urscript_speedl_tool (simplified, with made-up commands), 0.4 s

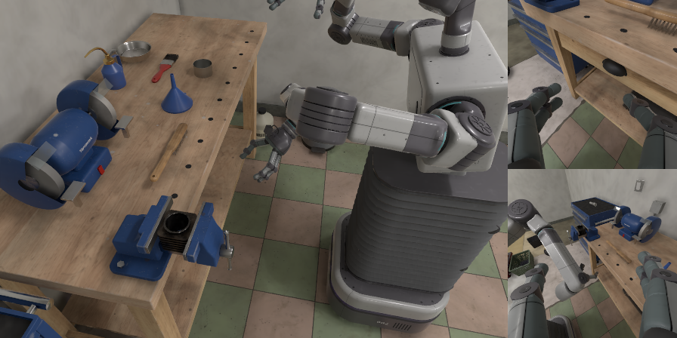R 112 381 1004, -54 43 -72, -79 3 61, 126, tips 0 -75 146, 12 74 147, -12 74 147. L -6 773 779, -72 59 -37, -45 1 89, 90, tips 0 54 145, 12 -53 147, -12 -53 147. Camera 918, 0 71 70, 100 0 0

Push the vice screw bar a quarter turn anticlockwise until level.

right: speedl(in_tool([0.000, 0.000, 0.001, 0.00, 0.00, 0.00]), a=5)
right: rq_move(0)
right: set_thumb([0.000, 0.000, 0.000])
right: set_index([0.000, 0.000, 0.000])
right: set_middle([0.000, 0.000, 0.000])
left: speedl(in_tool([0.172, -0.172, -0.029, -0.10, -0.27, 0.09]), a=5)
left: rq_move(72)
left: set_thumb([0.000, 0.000, 0.000])
left: set_index([0.000, 0.000, 0.000])
left: set_middle([0.000, 0.000, 0.000])
